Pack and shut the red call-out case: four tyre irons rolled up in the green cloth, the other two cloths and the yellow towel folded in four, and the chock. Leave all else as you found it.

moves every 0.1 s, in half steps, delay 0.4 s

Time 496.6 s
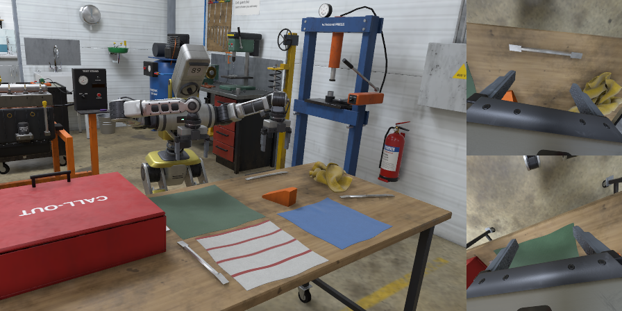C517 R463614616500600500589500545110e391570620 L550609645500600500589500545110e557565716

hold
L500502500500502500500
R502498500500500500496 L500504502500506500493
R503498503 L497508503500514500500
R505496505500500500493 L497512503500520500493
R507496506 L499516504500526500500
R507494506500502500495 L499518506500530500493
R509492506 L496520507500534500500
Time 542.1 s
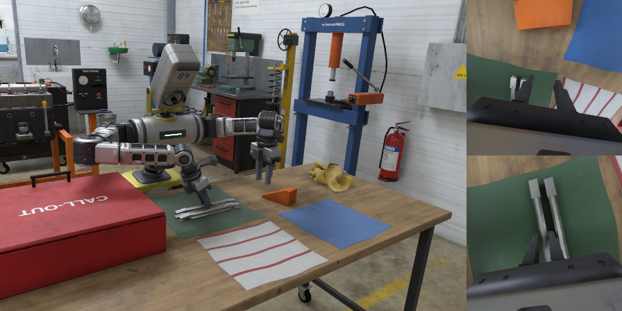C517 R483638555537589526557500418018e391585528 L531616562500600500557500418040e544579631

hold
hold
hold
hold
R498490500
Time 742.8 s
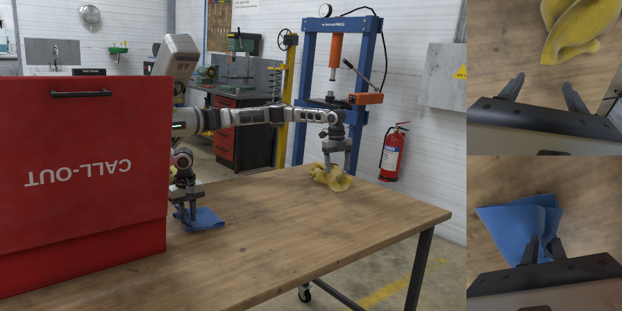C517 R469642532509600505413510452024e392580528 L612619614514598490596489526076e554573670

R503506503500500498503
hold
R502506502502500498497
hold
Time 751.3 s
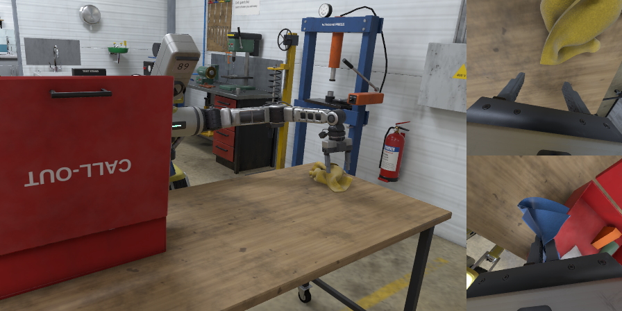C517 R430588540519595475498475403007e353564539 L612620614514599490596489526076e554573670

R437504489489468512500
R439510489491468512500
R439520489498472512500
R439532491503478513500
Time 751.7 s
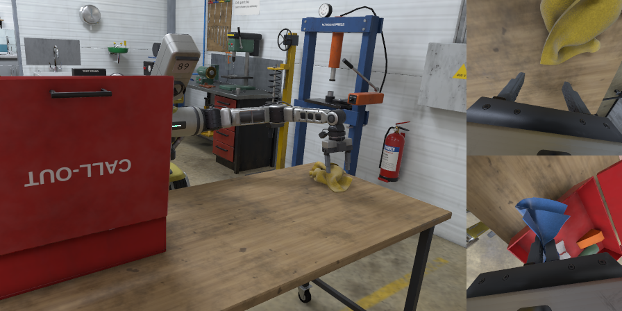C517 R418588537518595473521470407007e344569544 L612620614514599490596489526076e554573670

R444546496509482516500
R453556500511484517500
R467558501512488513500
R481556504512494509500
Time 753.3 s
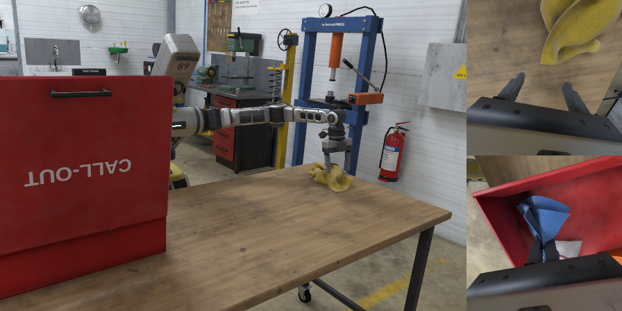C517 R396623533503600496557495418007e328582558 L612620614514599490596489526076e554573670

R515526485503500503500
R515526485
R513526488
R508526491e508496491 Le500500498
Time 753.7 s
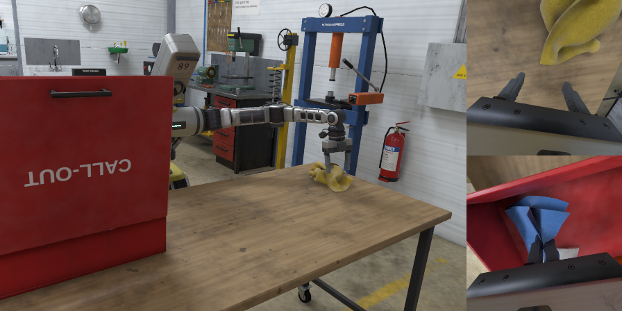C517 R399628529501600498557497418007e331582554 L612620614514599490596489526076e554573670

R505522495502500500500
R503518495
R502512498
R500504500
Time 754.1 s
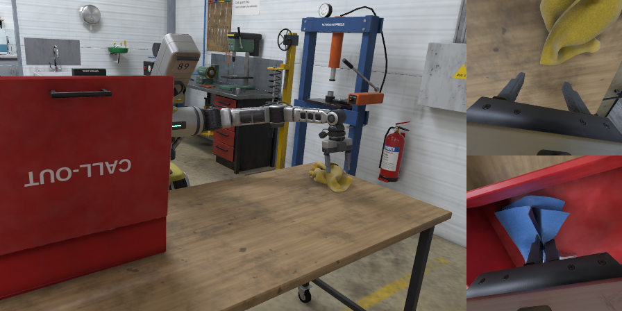C517 R403635526500600500557500418007e335582550 L612620614514599490596489526076e554573670

hold
hold
hold
hold
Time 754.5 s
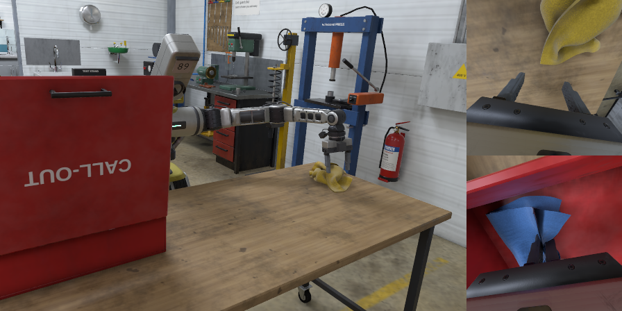C517 R404638525500600500557500418007e335582549 L612620614514599490596489526076e554573670

R500502500500500500505
R502502498
R503502497500500500514
R506502491
R508500490500500500516
R509500488
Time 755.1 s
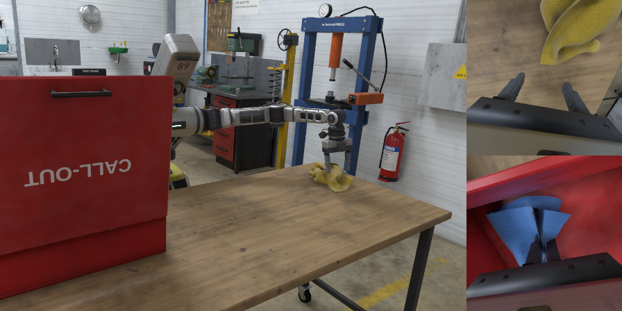C517 R404638525500600500557500418012e335582549 L612620614514599490596489526076e554573670

R509500486500500500516
R512500484
R512498484500500500516
R511498486
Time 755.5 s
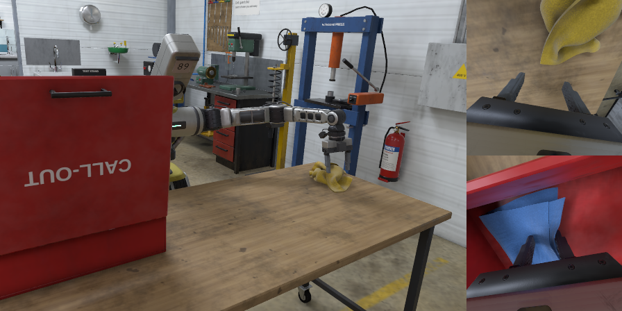C517 R405638524500600500557500418040e337582548 L612620614514599490596489526076e554573670

R509498486
R506500491
hold
hold
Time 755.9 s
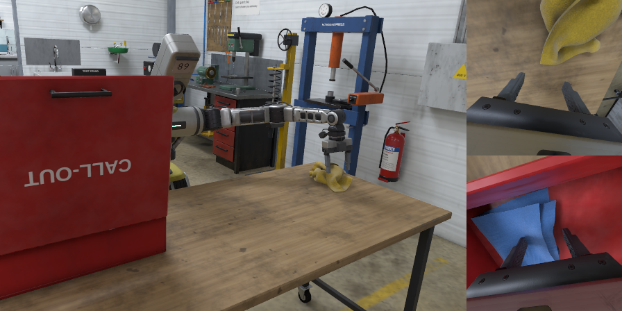C517 R407638520500600500557500418072e340582545 L612620614514599490596489526076e554573670

R500498500 L502508502502498500497
R500494500500500500497 L503516507503494503491
R500488500 L505528513507490506500
R500486498500500500497 L507538516510486508494
R500484498 L508544518512486511500
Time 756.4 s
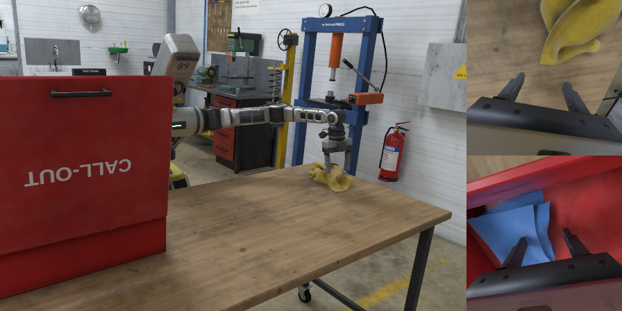C517 R408638519500600500557500418072e341582544 L612620614514599490596489526076e554573670

R502484498 L508544518510486510500
R502484498 L505538513507490508500
R500484498500500500495 L505530507503494503500
R500486500 L505528505502498500500
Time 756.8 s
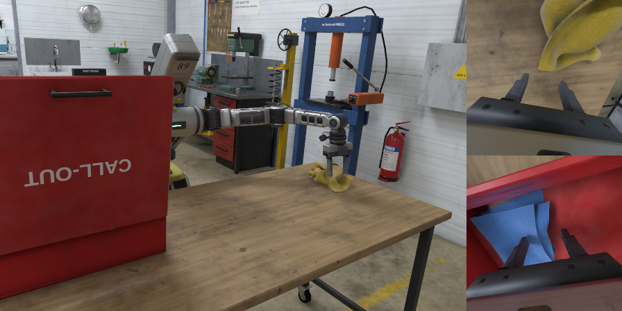C517 R408635518500600500557500418066e341581544 L613626617510599497594492533061e554576665

R500486500 L503528503
R500488498 L502524502
R500492498 L502520502
R500496500
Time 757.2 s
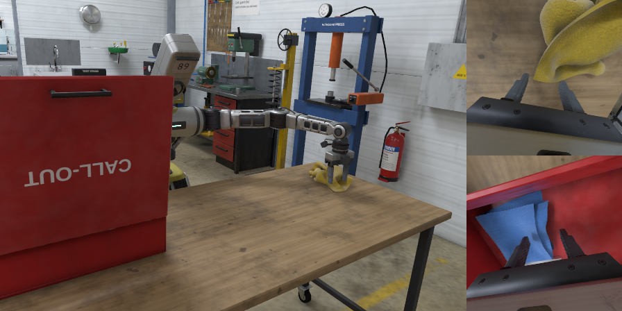C517 R409632518500600500557500418061e341580544 L615634619505600502592495539061e554579662

hold
L500500498
hold
L500502500
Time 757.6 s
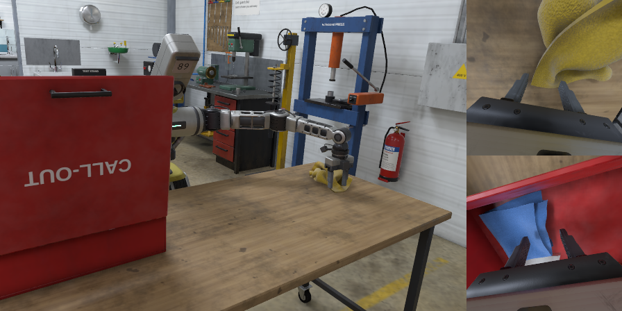C517 R409630518500600500557500418061e341580544 L615639620505600502592495539061e554580662

L500510500
L500518500
L500520500
L500514500
L500508500
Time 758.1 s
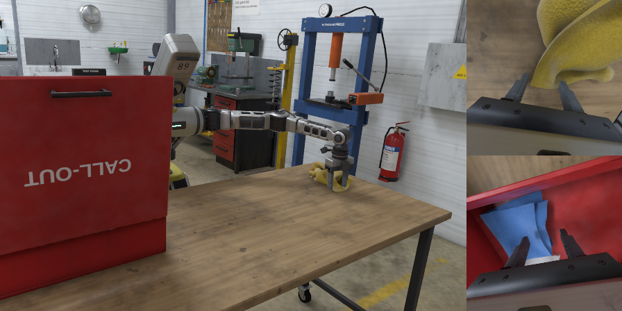C517 R409630518500600500557500418061e341580544 L615639620505600502592495539061e554580661

L500508500500500500490
L504508501
L507506504500500500489
L511506506500500498500
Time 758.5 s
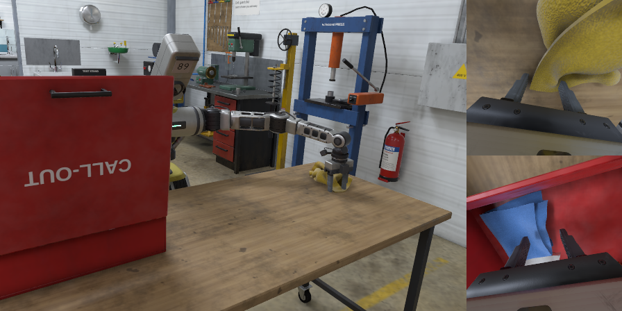C517 R408629518500600500557500418061e341580544 L615642620505600502592495539061e554582661

L509506506502500498492
L511506506502500498500
L509506506502500498492
L511506506503500497500
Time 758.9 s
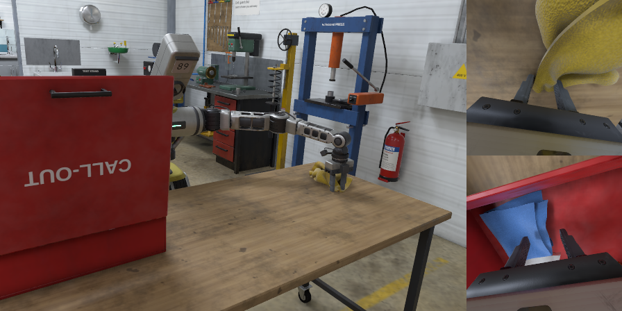C517 R408630518500600500557500418061e341580544 L616643620505600502592495539042e554582660

L509506506503500497500
hold
hold
L505506503500500498492
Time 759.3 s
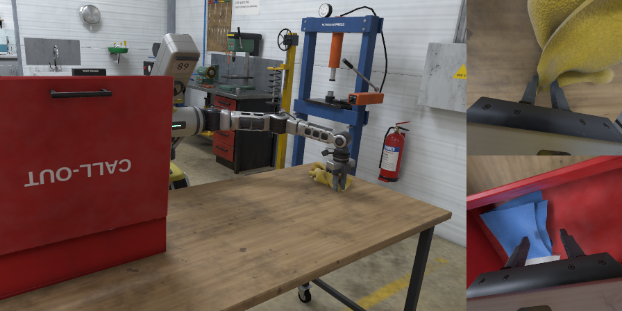C517 R408630518500600500557500418061e341580544 L618642621507600503592492539026e554582659

L507504506500500498490
L507502506500500498493
L507502506502498500492
L505502503502498500494
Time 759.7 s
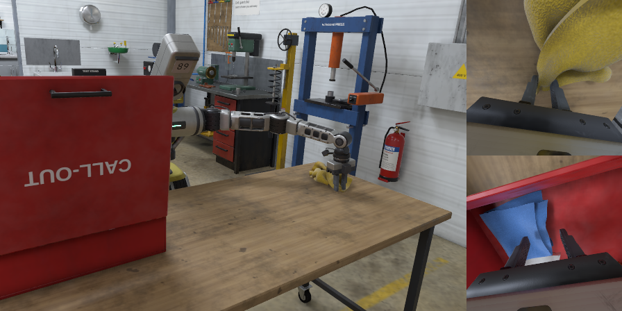C517 R408630518500600500557500418061e341580544 L618642621508600504592491538026e554582659

L503502503500500500500
L503500503
hold
L500500500
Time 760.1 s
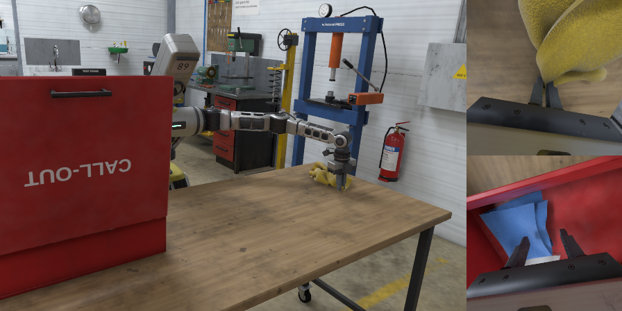C517 R408630518500600500557500418061e341580544 L620642622510599504592489539008e554582659

L500498500
hold
hold
hold
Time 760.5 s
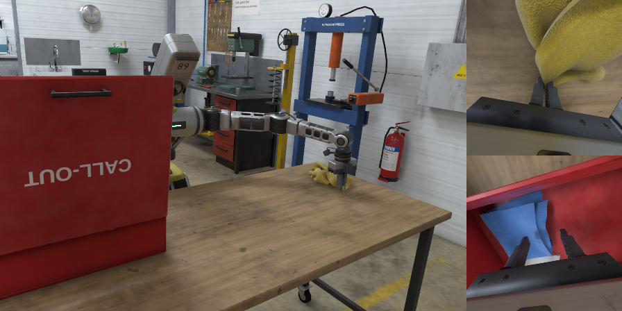C517 R409630518500600500557500418061e341580544 L620642622510599504592489539006e554582658

R500496500 L500498500
R500488500e500484500 L500490500e498484498
R500476500e500470500 L500476500e498470498
R500464500e500460500 L500464500e500460500
R500456500e500454500 L500454500e500454500
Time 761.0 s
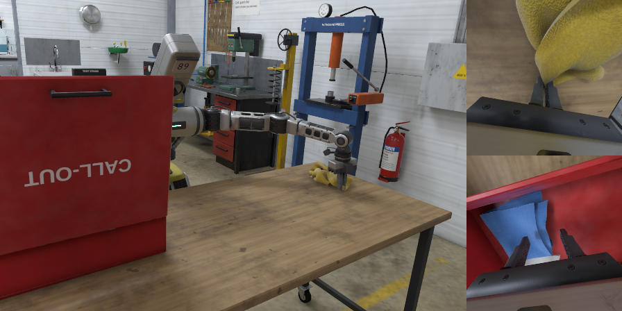C517 R409630518500600500557500418061e341580544 L620642622510599504592489539006e554582658

R500446500e500450500 L500444500e500448502
R500444500e500452500 L498444500e500450500
R500454500e500462500 L500456500e500460500
R500464500e500466500 L500464500e500466500
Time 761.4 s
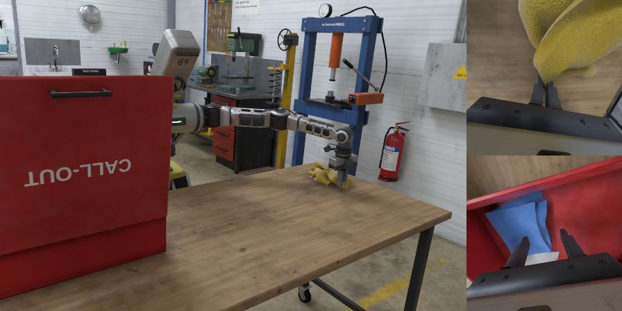C517 R409623518500600500557500418061e341572544 L621635622510599504592489539006e554574658

R500468500e500464500 L500466500e500466500
R500466500e500464500 L500466502e500464500
R500470500e500468500 L500470500e500468500
R500466500e500468500 L500466500e500466500
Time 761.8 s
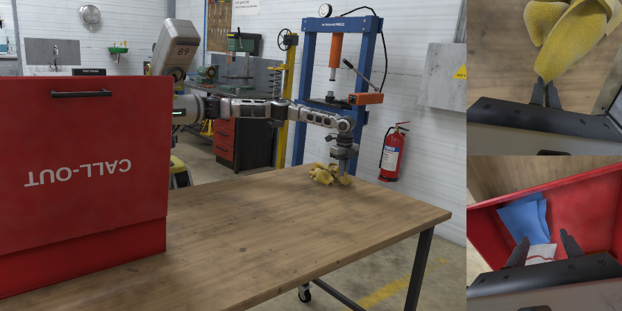C517 R409613518500600500557500418061e342565544 L620625622510599504592489539006e554566658

R500468500e500468500 L500468500e500468500
R500466500e500466500 L500466500e500468500
R500468500e500466500 L500468500e500468500
R500466500e500466500 L500466500e500464500
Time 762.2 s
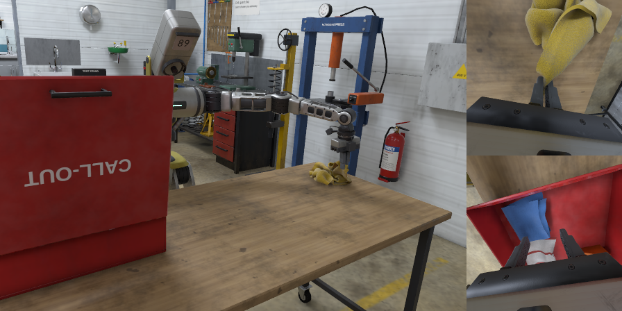C517 R409605518500600500557500418061e342555544 L620617622510599504592489539006e554557658

R500464500e500464500 L500464500e500462500
R500462500e500460500 L500462500e500460500
R500468500e498458502 L500466500e500462498
R500478500e498468502 L500478500e500472498
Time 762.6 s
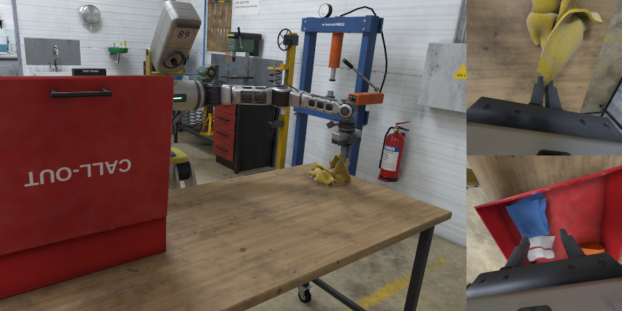C517 R409598518500600500557500418061e342550544 L620611622510599504592489539006e554551658

hold
hold
hold
hold
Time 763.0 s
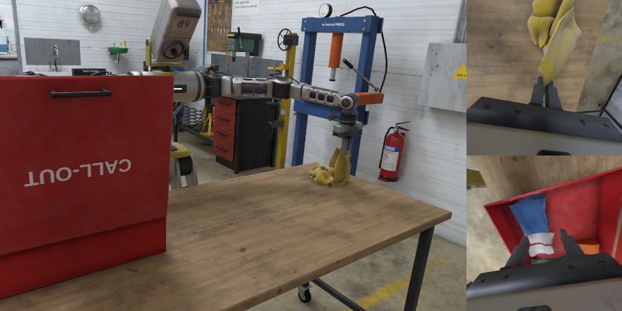C517 R409590518500600500557500418061e341540544 L621602622510599504592489539006e554542658

hold
hold
L494492499500498500500
L490484500498494500500
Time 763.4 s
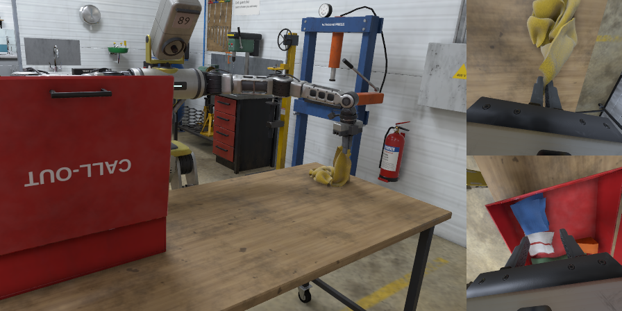C517 R409590518500600500557500418061e341540544 L620602622510599504592489539006e554542658

L484474501496490499500
L476464497496488499500
L466450495494484499500
L460440494492480498500
L454430494490476498500
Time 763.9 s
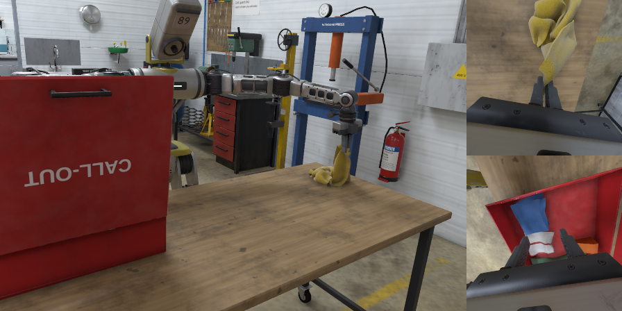C517 R409590518500600500557500418061e341540544 L619600622510599504591489540006e554541660

L450424494490474498500
L446422493490472498500
L445424490490472498500e491480535
L441428488490472498500
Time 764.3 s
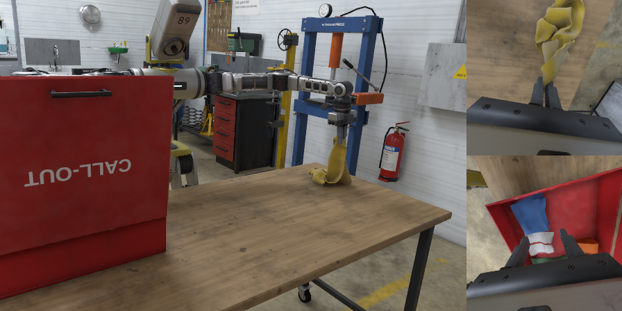C517 R409590518500600500557500418061e342540544 L611588621511599500584490553006e554536673

L438432485490472500500
L434440482487470503500
L433446480487468505490
L430452475486468507500
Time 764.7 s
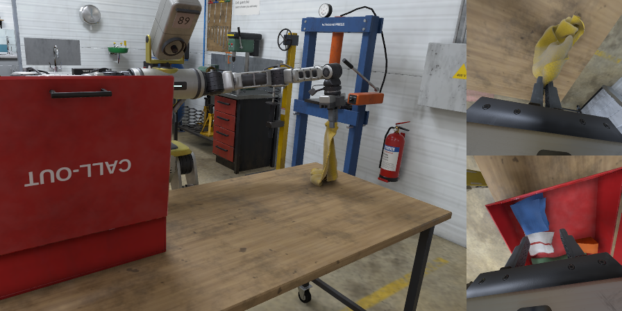C517 R409589518500600500557500418061e342539544 L600572619515599495571493570006e552532681

L426456472486468507500
L425458470486466507500
L425460470486466507500e497480497
L423464467486466509500
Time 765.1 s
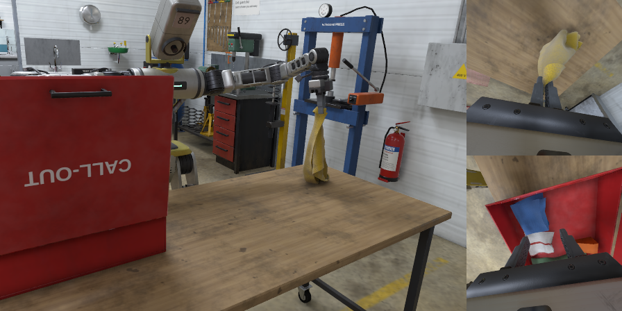C517 R409590518500600500557500418061e342539544 L585559615515598489554501584006e551530683

L423468467486466509500
L425472466486468507500
L425476466488470508500
L427482466490472508500
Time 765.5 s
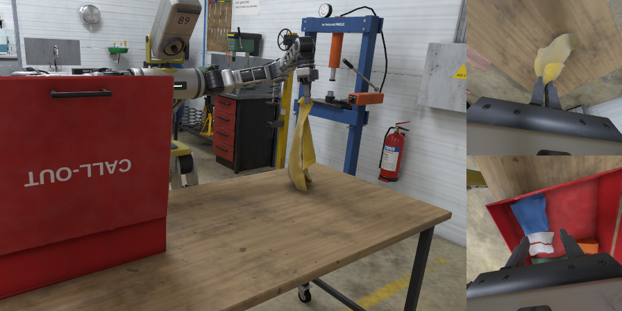C517 R409590518500600500557500418061e342540544 L571551609514598483535511593005e551528683

L429486467494472507500
L430490465496474509500
L430492463496474509500e494466462
L430494463494474509500
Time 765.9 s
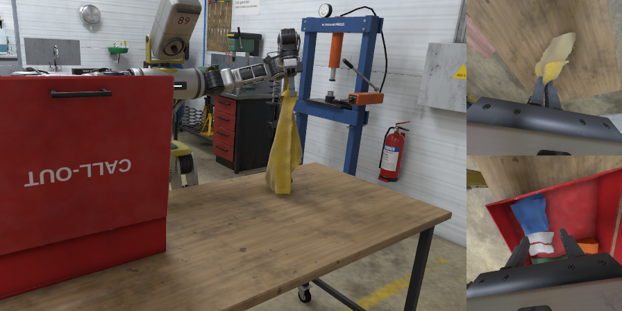C517 R409589518500600500557500418061e342540544 L552544601513596477509522597005e550523678

L430496465494474507500
L432498465496476507500
L436498464496476507500
L445498470496480507500
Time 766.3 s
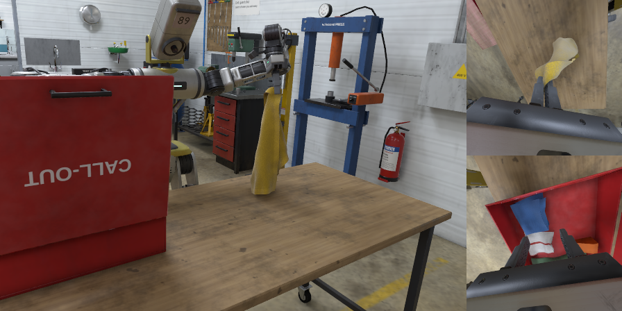C517 R409589518500600500557500418061e342539544 L537542593513596476489525596005e549516669

L456498476496484507500
L471498484497488505500
L482498490500492502500
L489498496500496502500
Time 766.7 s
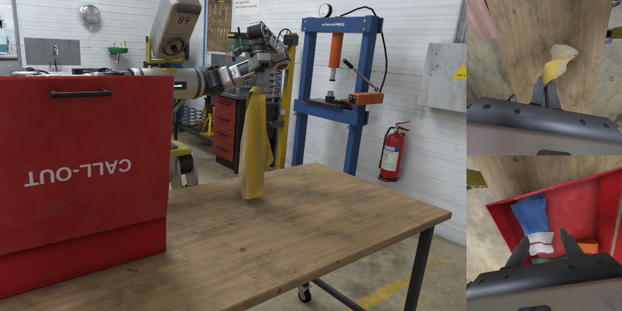C517 R409590518500600500557500418061e342539544 L524542587512596476473527592005e548512661

hold
hold
hold
hold
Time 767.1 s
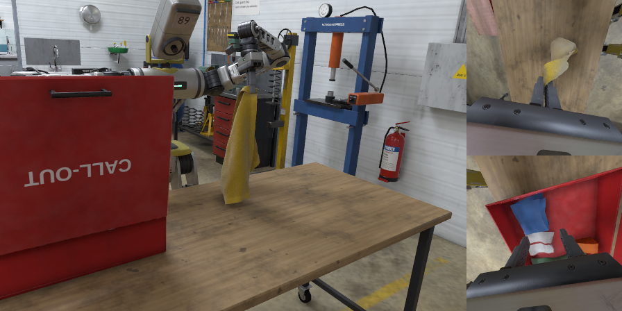C517 R409589518500600500557500418061e342539544 L517542583512596475464527589005e546509656

L500500500500498500500
hold
hold
hold
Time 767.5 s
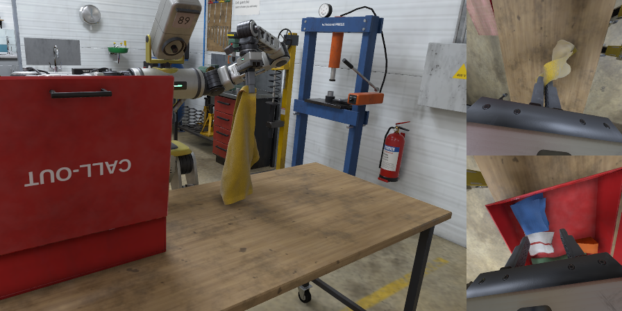C517 R409589518500600500557500418061e341539544 L516541583511596475463527589005e546509656

hold
hold
hold
hold
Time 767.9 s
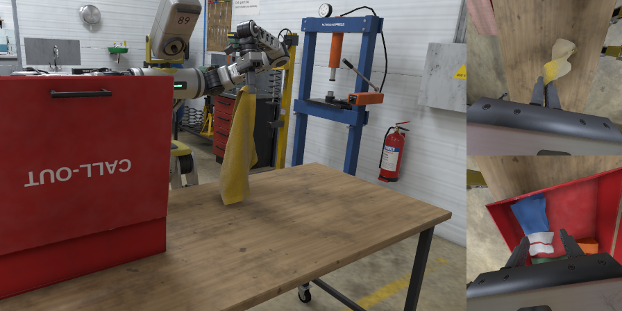C517 R409589518500600500557500418061e341539544 L516542583511596475463527589005e546509656

hold
hold
hold
hold
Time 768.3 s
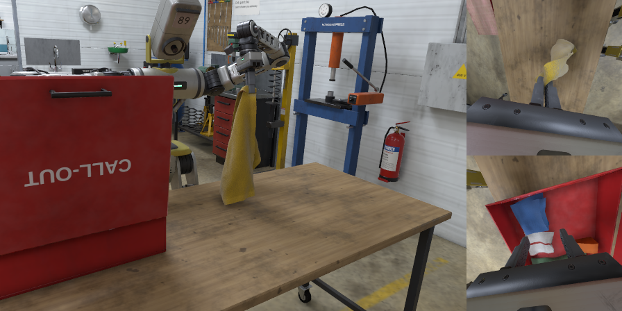C517 R409589518500600500557500418061e341539544 L516542583511596475463527589005e546509656

hold
hold
hold
hold
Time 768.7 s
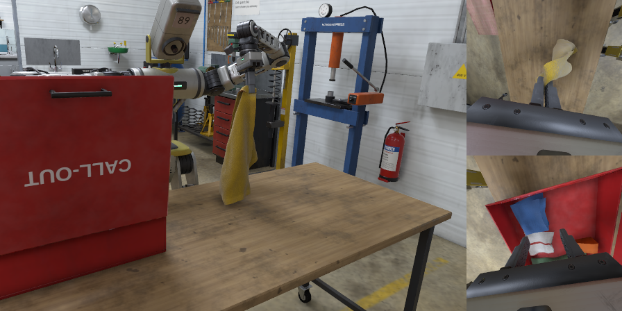C517 R409589518500600500557500418061e341539544 L516542583511596475463527589005e546509656

hold
hold
hold
hold
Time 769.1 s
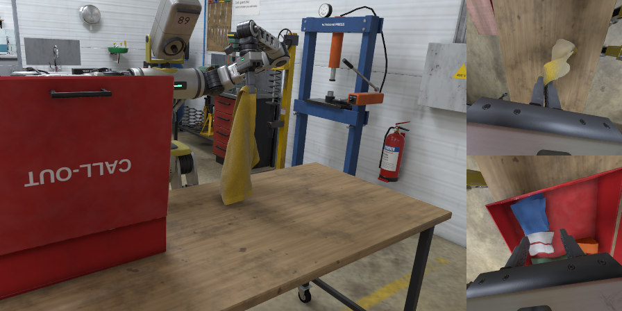C517 R409589518500600500557500418061e341539544 L516542583511596475463527589005e546509656

hold
hold
hold
hold
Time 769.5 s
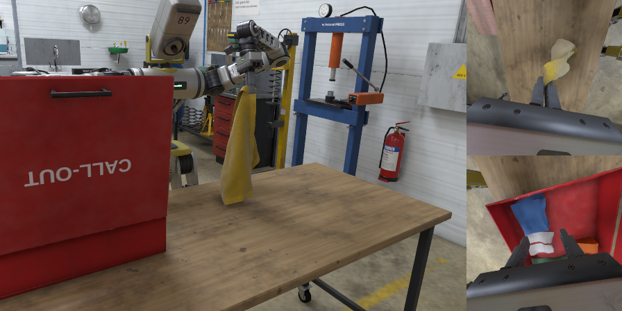C517 R409589518500600500557500418061e341539544 L516542583511596475463527589005e546509656

hold
hold
hold
hold
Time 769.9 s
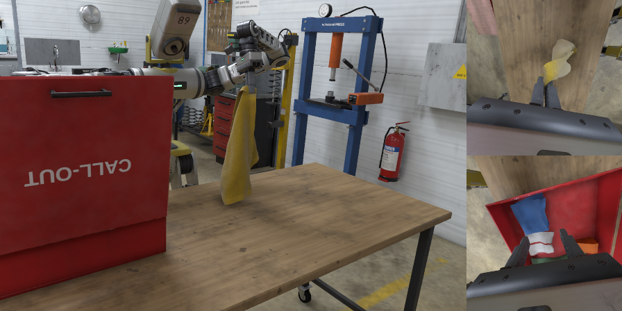C517 R409589518500600500557500418061e341539544 L516542583511596475463527589005e546509656

hold
hold
hold
hold
